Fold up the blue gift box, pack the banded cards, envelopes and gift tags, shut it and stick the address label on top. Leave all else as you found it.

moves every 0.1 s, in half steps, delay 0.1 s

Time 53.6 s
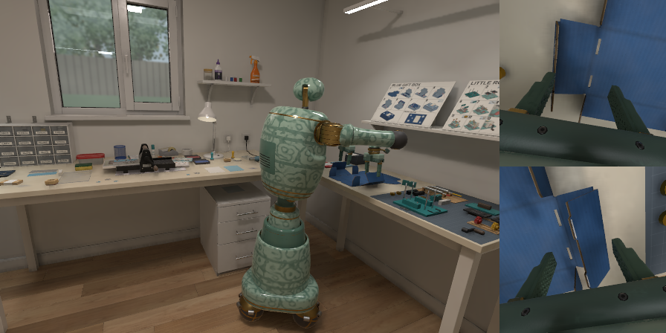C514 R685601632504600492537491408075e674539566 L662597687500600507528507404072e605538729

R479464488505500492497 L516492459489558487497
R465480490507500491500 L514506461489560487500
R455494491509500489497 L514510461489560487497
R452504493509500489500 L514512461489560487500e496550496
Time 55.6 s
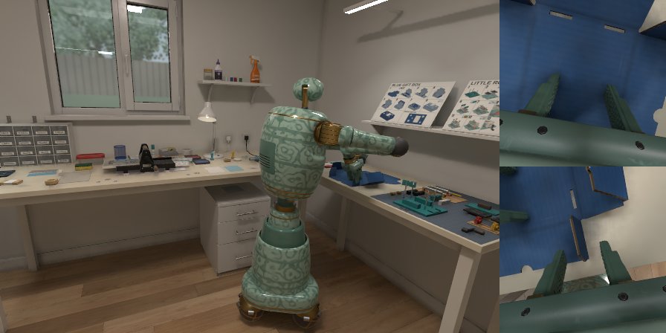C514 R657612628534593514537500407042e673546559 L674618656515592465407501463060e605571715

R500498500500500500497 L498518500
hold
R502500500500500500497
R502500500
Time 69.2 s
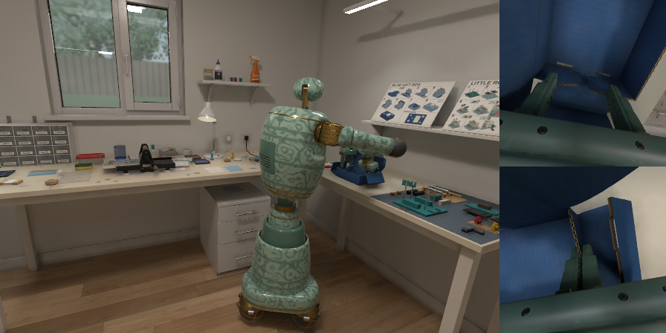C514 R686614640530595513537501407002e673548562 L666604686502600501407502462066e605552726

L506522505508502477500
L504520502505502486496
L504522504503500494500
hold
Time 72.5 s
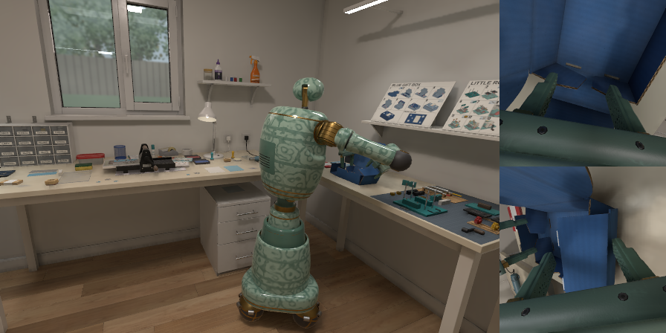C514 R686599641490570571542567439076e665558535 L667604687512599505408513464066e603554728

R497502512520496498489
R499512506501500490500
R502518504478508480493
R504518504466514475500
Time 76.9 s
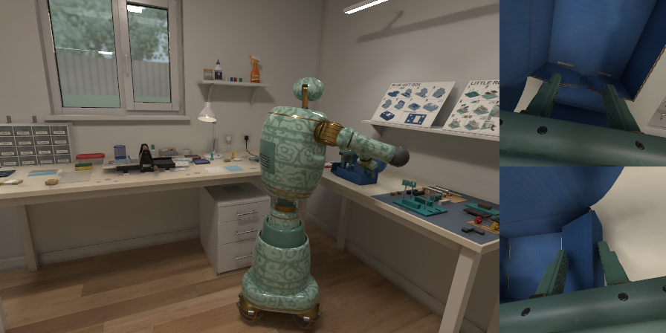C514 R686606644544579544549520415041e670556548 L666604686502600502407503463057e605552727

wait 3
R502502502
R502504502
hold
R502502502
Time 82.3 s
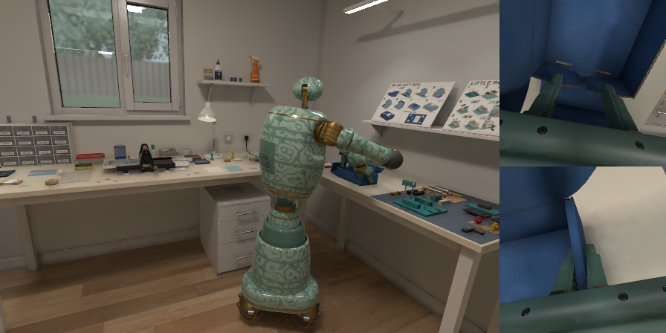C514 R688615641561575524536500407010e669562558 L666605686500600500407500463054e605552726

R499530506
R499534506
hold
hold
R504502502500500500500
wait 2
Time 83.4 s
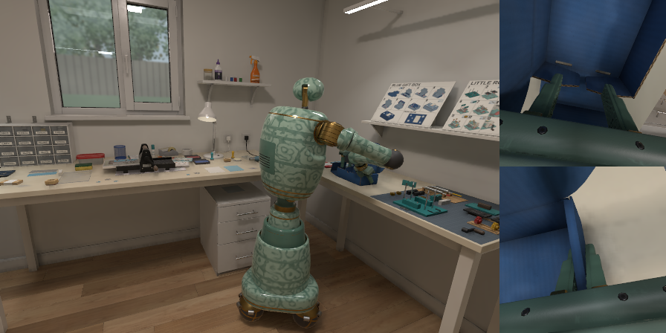C514 R688615641559577524537501407009e669561558 L665605686500600500407500463054e605552726

hold
R502502502500500498510
R502502502500500498508
L496522500498500502505
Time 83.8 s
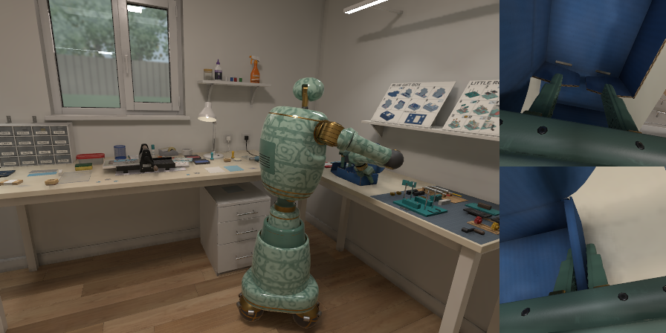C514 R688615641559577524537501407019e669561558 L665605686499600500407500463054e605552726

R502494502501500494500 L498522500500500500500
R502484504501500492500 L500520500500500498500
R500484504501500494500 L500522500500500496500
R502490502
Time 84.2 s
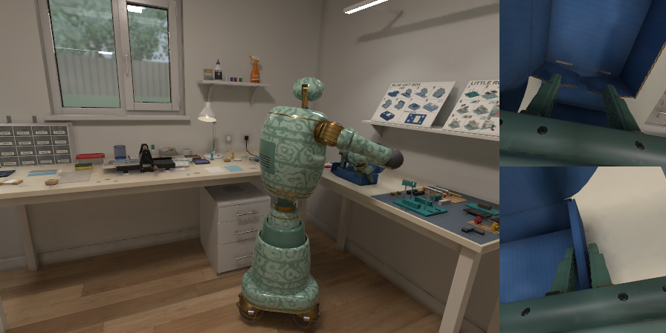C514 R688614641561575525537500407017e669561558 L666604686500600500407500463058e605552726

hold
hold
R502502500500500500483
hold
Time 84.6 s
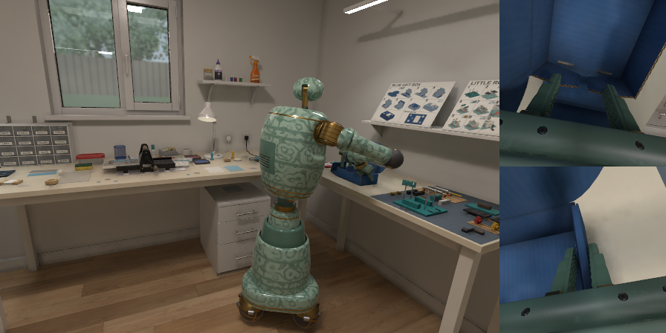C514 R688612641562574525537500407017e670561558 L666604687502600501407502463058e605552727

hold
hold
hold
hold
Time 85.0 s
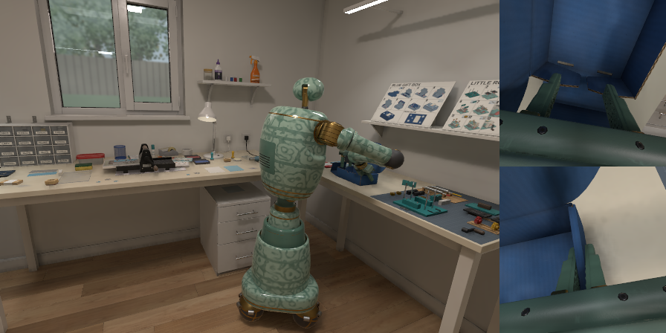C514 R688612641562574525537500407008e669561557 L666604687502600501407502463057e605552727

hold
hold
hold
R500502504500500500508
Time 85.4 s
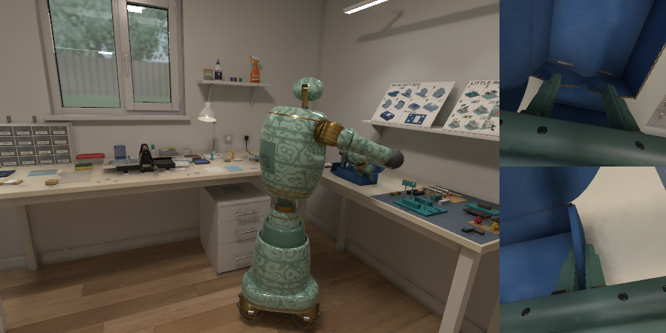C514 R688612641562574525537500407008e669561557 L666604687502600501407502463057e605552727

R500504504
R500512504
R500522504498500500508
R500530504
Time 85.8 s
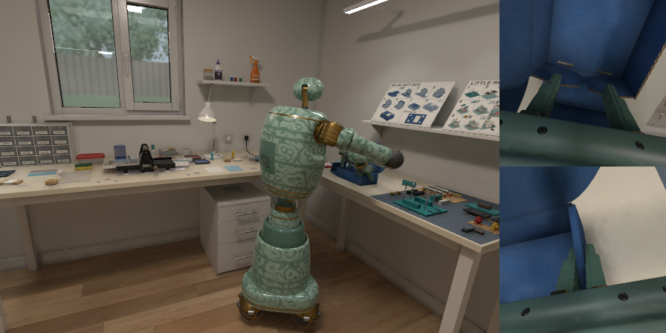C514 R688612641562574525537500407009e669561557 L666604687502600501407502463057e605552727

R498536504
R498536504
R498534504
R500532504
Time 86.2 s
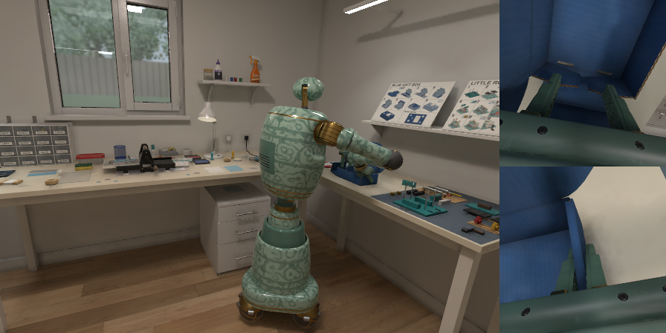C514 R688615641562575525537500407009e669562558 L666604687502600501407502463057e605552727

hold
hold
hold
hold
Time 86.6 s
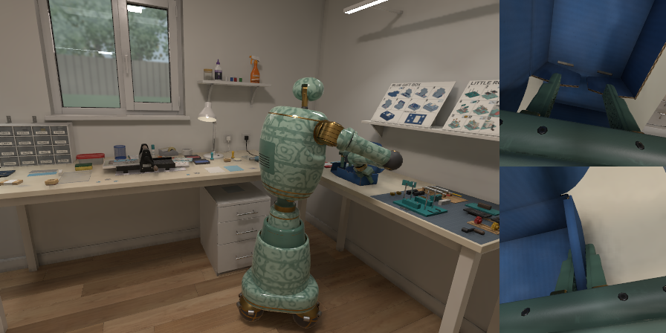C514 R688616641561576524536500407009e669563558 L666604687502600501407502463057e605552727

R500516504 L488496495
R500506504 L478468494496496502500
R502504502 L472440501489482505500
L467428511481466508500
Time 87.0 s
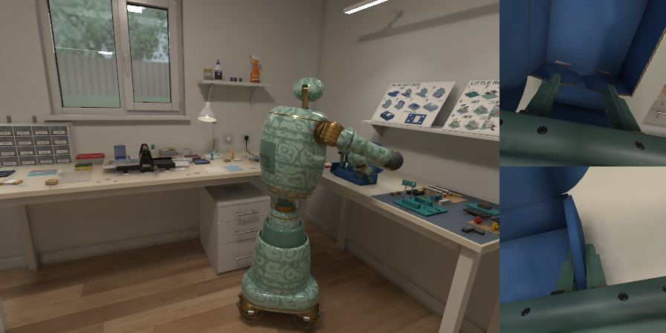C514 R688616641560576525538500407009e669563557 L664602686501600500408501462059e604550728

L470440517475454512500
L476458522471448513500
L480470524471446513503
L484478524471448511508
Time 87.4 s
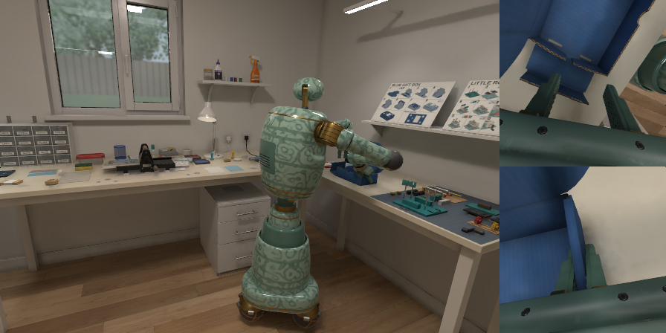C514 R688616641561575525538500407009e669563558 L657590689496598483424486437059e597543736

L487486525473448509500
L493496527473446507508
L499508528473446505500
L503518528475446506510
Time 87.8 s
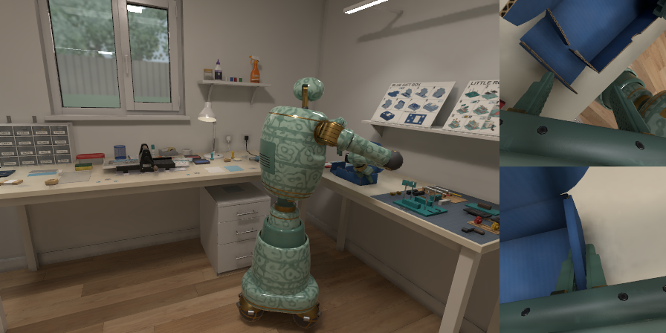C514 R688616641561575525538500407009e669563558 L655586694499594465450469419075e587543743

L507524531478444504500
L511530531478444504511
L513536529478444504500
L516542522480446502505
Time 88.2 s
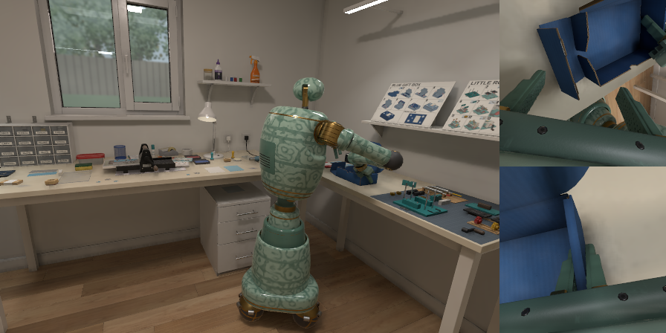C514 R688616641561575525538500407009e669563558 L656591701516585450492450414096e577548747

L524560500484458500500
L530574477488470501500
L529568467494484499500
L521550468
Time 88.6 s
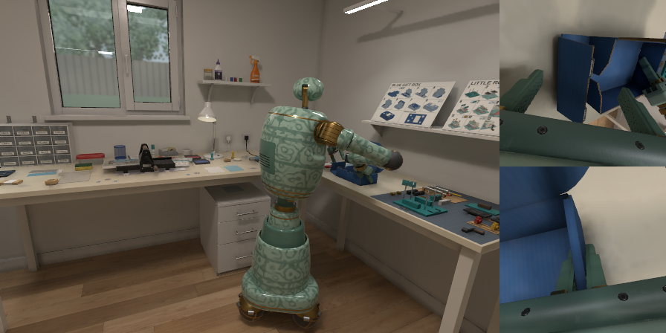C514 R688616641561575525538500407009e669563558 L661603702532578447520440423101e573556747

L515528471
L511510475500500500497
L508492479494500495500
L506480478489502491497
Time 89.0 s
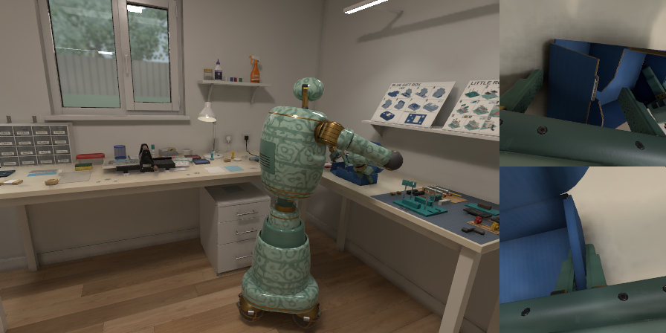C514 R688616641561575525538500407009e669563558 L665610696533578447522439424099e577560744

L507464475491504489500
L509454469495502489492
L511458469499500490500
L511472471501500490488
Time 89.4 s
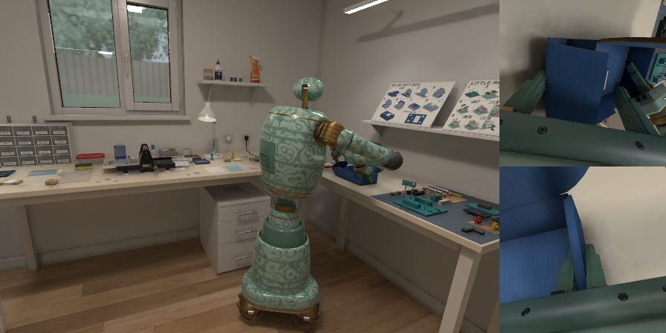C514 R688616641561575525537500407009e669563558 L667603691538573442516434427089e577560744

L511482473497502488500
L508490477491504487489
L504498482485506484500
L503502488485506484489
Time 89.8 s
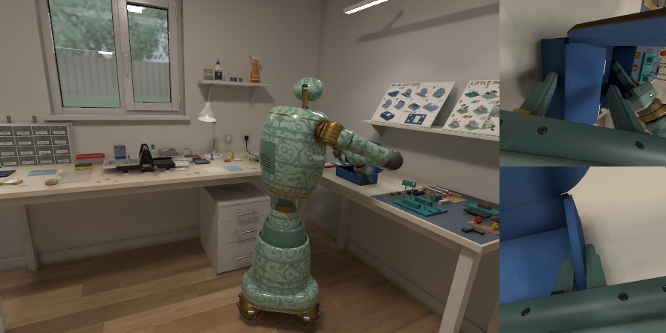C514 R688615641561575525537500407009e669563558 L669599685543568440510431428066e577561744

L503512494507498493500
L503518492530492499493
L505520492542488502500
L505520492542486504495
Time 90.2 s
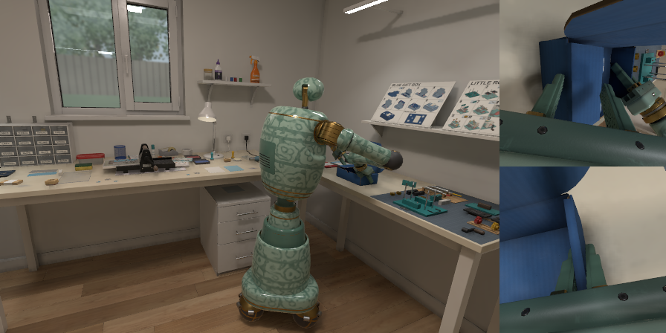C514 R688616641561576524537500407009e669563558 L669601685548569445506435424050e576562744

L505520494542484502500
L503520494542482502495
L502520496542480500500
L504520496540480500495
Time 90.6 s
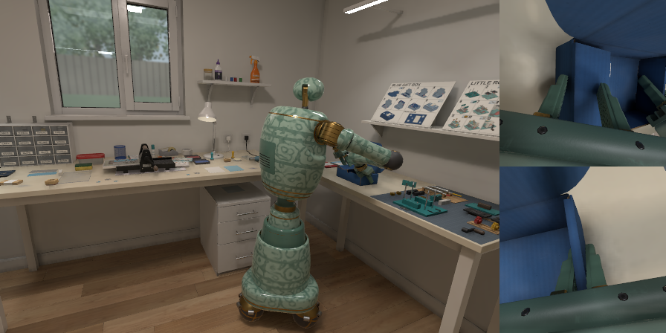C514 R688616641561576524537500407009e669563558 L670604685551583476517463409041e584557742

L504522500538480498500
L504524500539480494491
L501528506536482483500
L500530504526486476497
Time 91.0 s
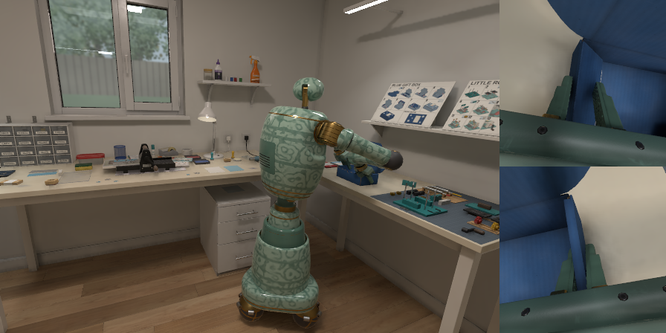C514 R688616641561576524536500407009e669563558 L670607686554584507530488405029e593557735

L500526504514492483500
L500518502505498492497
L497512508
L495510512500500500490
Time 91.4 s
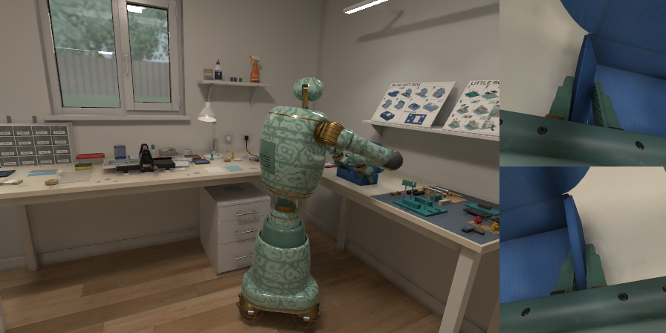C514 R688616641561576524537500407009e669563558 L670611686563574525537500407025e594563732

L495508512500498502490
L497506506500498502491
L499506506502498502491
L500506504502498500493
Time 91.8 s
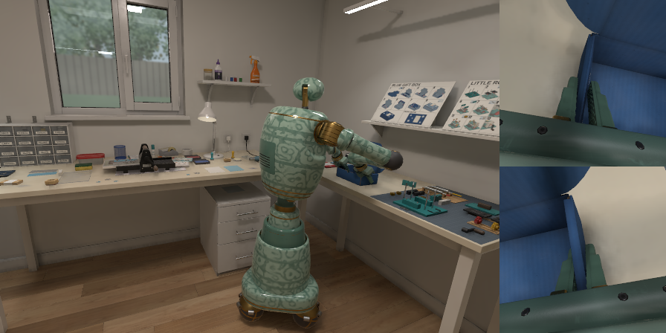C514 R688616641561576524537500407009e669563558 L669612688563574524537499407015e593563733

L500506502502498500493
L500506502502498502494
L500506500502498502494
L500504500502498500495
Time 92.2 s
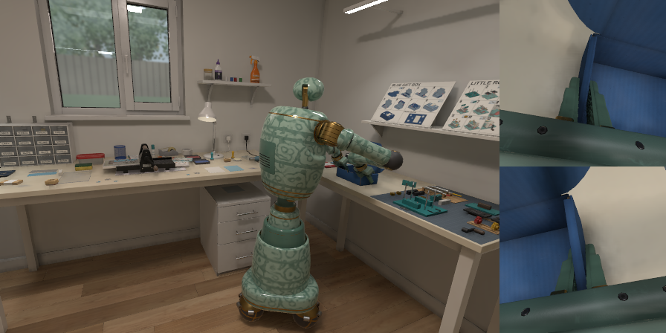C514 R688616641561576524537500407009e669563558 L669612688563574524537499407011e593563734

L500504500502498500495
hold
hold
hold
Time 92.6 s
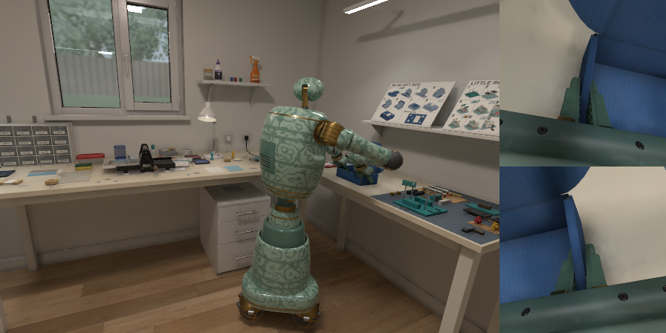C514 R688616641561576524537500407009e669563558 L669612688563574524537499407009e593563734

hold
hold
hold
hold
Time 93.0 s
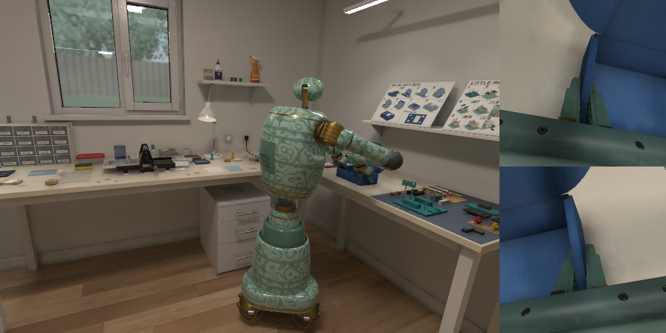C514 R688616641561576524537500407009e669563558 L669612688562574524537500407009e593563734

hold
hold
hold
hold
